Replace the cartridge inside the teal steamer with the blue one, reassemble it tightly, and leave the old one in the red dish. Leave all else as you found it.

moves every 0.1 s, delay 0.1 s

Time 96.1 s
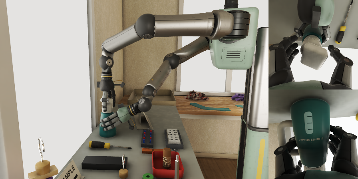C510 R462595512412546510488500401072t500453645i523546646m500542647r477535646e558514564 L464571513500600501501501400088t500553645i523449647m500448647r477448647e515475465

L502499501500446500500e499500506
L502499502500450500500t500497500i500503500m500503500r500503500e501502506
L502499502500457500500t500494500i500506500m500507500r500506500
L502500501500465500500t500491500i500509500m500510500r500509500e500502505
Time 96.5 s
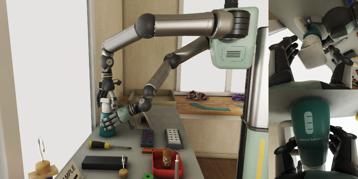C510 R462595512412546510488500401072t500453645i523546646m500542647r477535646e558514564 L464571514500600501573500432087t500553645i523449647m500448647r477448647e515475466

L502499500500474500500t500490500i500511500m500511500r500511500
L502498501500483500500t500492500i500512500m500512500r500512500
L502499500500492500500t500494500i500512500m500512500r500512500
Lt500494500i500512500m500512500r500512500
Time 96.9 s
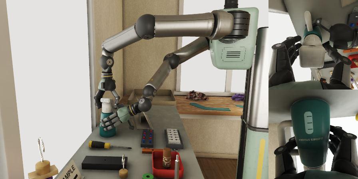C510 R462595512412546510488500401072t500453645i523546646m500542647r477535646e558514564 L464571514500600501595500467066t500544645i523460647m500460647r477460647e515475466

Lt500493500i500512500m500499500r500512500
Lt500491500i500505500r500505500
Lt500489500i500505500r500505500
Lt500490500i500502500m500501500r500502500
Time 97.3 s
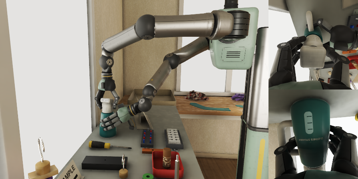C510 R462595512412546510489500401072t500453645i523546646m500542647r477535646e558514564 L464571514500600501595500469057t500537645i523472647m500462647r477471647e515476466

Lt500485496i500511497m500510498r500511497
Lt500471490i500520494m500519497r500520494
L501499500500508500500t500463483i500525491m500524495r500525491
L502499500500519500500i500524492m500522495r500524492
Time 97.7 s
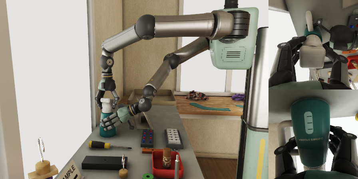C510 R462595512412546510488500401072t500453645i523546646m500542647r477535646e558514564 L464571514500600501595500467052t500533645i523473647m500463646r477472647e515476466

L502499499500533501500t500462483i500525492m500524495r500525492e500491506
Re502502497 L502499499500546500500
L502499499500552500500e501488508
L502498499499555500500
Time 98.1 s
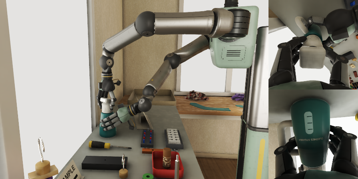C510 R462595512412546510488500401072t500453645i523546646m500542647r477535646e558514564 L464571513500600501554501416051t500533644i523473646m500464646r477473646e515471466

L501499499499555500500
L501499499500555500500e501496507
L501499499500555500500e500502504
L501499499499555500500
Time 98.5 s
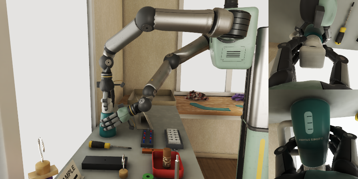C510 R462595512412546510488500401072t500453645i523546646m500542647r477535646e558514564 L463571513500600501474501403051t500533644i523473646m500464646r477473646e516468467

L501499499499555500500e500503506
L501499500499555500500e500506506
L501499500500555500500e500505504
L500499500500555500500e500503506
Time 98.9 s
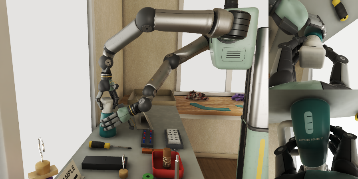C510 R462595512412546510488500401072t500453645i523546646m500542647r477535646e558514564 L463571513500600500416500445051t500533644i523473646m500464646r477473646e516468468

L501499500500555500500e500502506
L501499500500555501500e501502506
L501499500500554501500e501503506
L501499501499555501500e500503506
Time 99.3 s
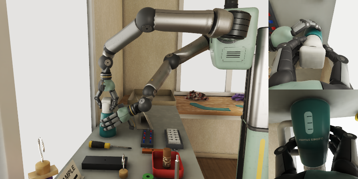C510 R462595512412546510488500401072t500453645i523546646m500542647r477535646e558514564 L463571514500600501403500525051t500533644i523474646m500464646r477473646e516468469

L501499501500555501500
L501499501500555500500e500502505
L501499500500555500500e500507504
L501499501500555500500e500504505
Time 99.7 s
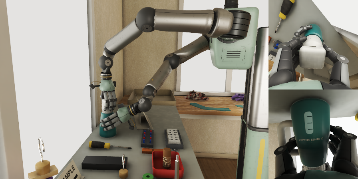C510 R462595512412546510488500401072t500453645i523546646m500542647r477535646e558514564 L463572514500600501454500589051t500533644i523474646m500464646r477473646e516468470

L501499501500551501500e500502503
L502499500500547501500
L501499500500532500500
L500499500500514500500m500522495r500521493
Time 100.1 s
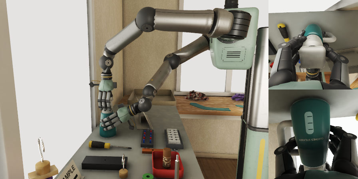C510 R462595512412546512487500401072t500453645i523546646m500543647r477535646e558514563 L463572514500600500527500596050t500533644i523473647m500465646r477476646e516467470

L500499501
hold
Lt500464486i500523493m500519496r500517495
L500499501500495501500t500483496i500511498m500509499r500508498
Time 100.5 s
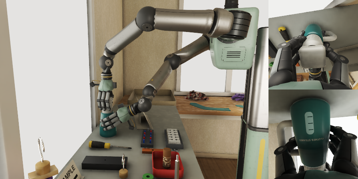C510 R462595512412546513486500401072t500453645i523546646m500543647r477535646e558515563 L463572514500600500529499596050t500533644i523473647m500465646r477476646e516467470

Rt500536493i500475497m500477496r500485496 L500499501500486501500t500501500i500500501m500500501r500500501
Rt500517499i500489500m500489499r500493499 L500498500500487500500i500499500m500499500r500500499
Rt500500499i500500501m500500501r500500501 L500497500r500500499
R503499500t500499500i500501500m500501500r500501500 L500497501t500499499i500499499m500499499r500500499
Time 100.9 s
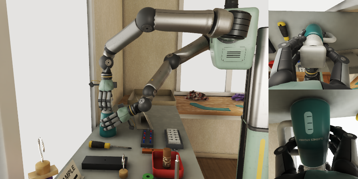C510 R462595512412546511488500401073t500452645i523546646m500543647r477535646e558514564 L463571514500600500514500599055t500537645i523472647m500464647r477474647e516468470

Ri500501500m500501500r500501500e502505503 L500496501t500500499i500498500m500498500r500499500
R503498501i500501500m500501500r500501500 L500495501t500504500i500494500m500495500r500494500
R504498501t500500501i500502500m500502500r500502500 L501495501t500509500i500488500m500492500r500486500
R503497501t500496501i500505500m500506500r500507500e502504502 L501495501t500513500i500486499m500489500r500479499
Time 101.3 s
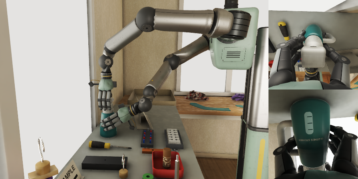C510 R463595512412546510489500401078t500449644i523549646m500545647r477538647e558515565 L463570514500600500514500599063t500540644i523466647m500460647r477468647e516467469

R503497500t500492500i500508500m500509499r500515499e503505503 L502494501t500513500i500486499m500488500r500481499e500503502
R504497501t500489500i500510500m500511500r500519500e502503502 L502490501t500507500i500490500m500492500r500490500
R504497501t500492500m500509500e500501501 L503485500t500502500m500497500
R506495500t500496500i500504500 L502479500m500501500
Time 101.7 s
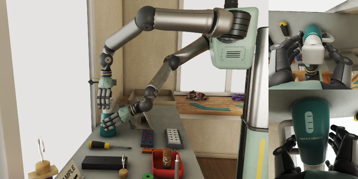C510 R464594512412546510488500401095t500442645i523557646m500554647r477553647e558516567 L463567514500600500514500599083t500550645i523453647m500449647r477451646e516467469

R509493499t500499500i500500501 L502474500m500502500r500501500
R515488499t500501500i500499500 L502469501m500503500
R523483499 L502467501
R531477497 L502467501
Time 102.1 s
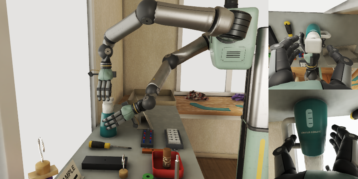C510 R469591511412546510489500401099t500441645i523558647m500558647r477558647e557515571 L463556514500600501514499599081t500550645i523452647m500451647r477452646e517460467

R536473496 L502470501
R535475496 L502475500
R530478497 L502480500
R522483498 L502485500
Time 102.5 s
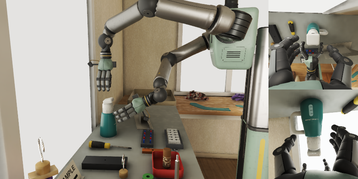C510 R483580510412546510489500401099t500441645i523558646m500558647r477558647e556512581 L463544514500600501514499599080t500550645i523452647m500452647r477452646e518453467

R514490499 L502491500
R508495500 L502495501
L501498501
hold
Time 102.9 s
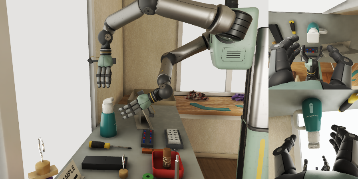C510 R488576509412546510489500401099t500441645i523558646m500558647r477558647e556512584 L463540514500600500514499599080t500550645i523452647m500452647r477452646e519451467

R501499500
hold
hold
hold
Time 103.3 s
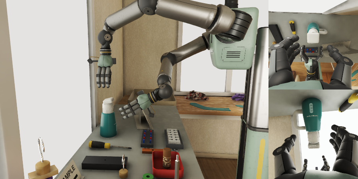C510 R488576509412545510489500401099t500441645i523558646m500558647r477558647e556512584 L463540514500600500514500599080t500550645i523452647m500452647r477452646e519451467

hold
hold
hold
hold
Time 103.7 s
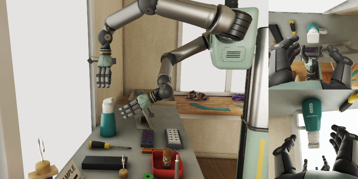C510 R488576509412545510489500401099t500441645i523558646m500558647r477558647e556512584 L463540514500600500514500599080t500550645i523452647m500452647r477452646e519451467

done
